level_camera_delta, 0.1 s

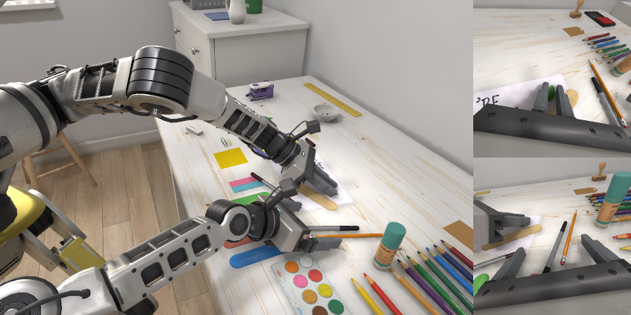R 153 468 422, 81 45 37, 45 -9 -89, 110. L 216 470 533, 78 58 -24, -29 0 -96, 15. Camera 488, 0 58 81, 100 1 0

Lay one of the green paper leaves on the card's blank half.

R500503499499500500501 L500501501500500500499
